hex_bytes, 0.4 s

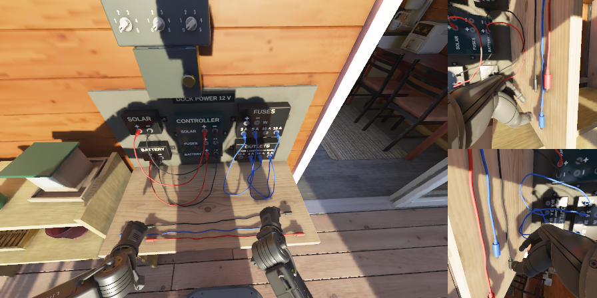R 188 602 232, 65 72 23, -34 0 94, 13, tips 13 22 104, 13 57 105, 6 36 62, -8 33 56, -17 32 50. L -309 603 186, -63 73 27, -39 0 -92, 12, tips 12 -23 104, 13 -57 105, 5 -37 62, -8 -33 56, -18 -33 50. Base. Camera 655, 0 71 70, 100 0 0

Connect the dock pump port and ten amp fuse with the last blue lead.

8B07CA7D293F800945D808008008008008008008008008008008008008008008007407DC9155EE7F45CAD8B800800800800800800800800800800800800800800800800800800
